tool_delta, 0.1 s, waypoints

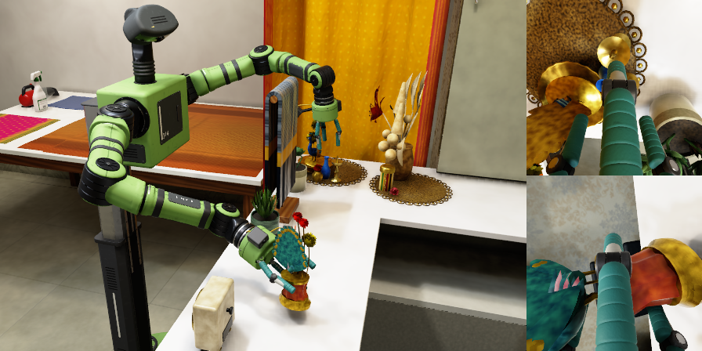R 83 602 851, 75 29 -60, -51 82 -24, 66. L 219 548 1563, 14 99 11, 15 8 -98, 60. Camera 694, 0 39 92, 100 0 0

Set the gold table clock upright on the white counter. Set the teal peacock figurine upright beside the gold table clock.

R496509509499505503490 L500499499500500500500
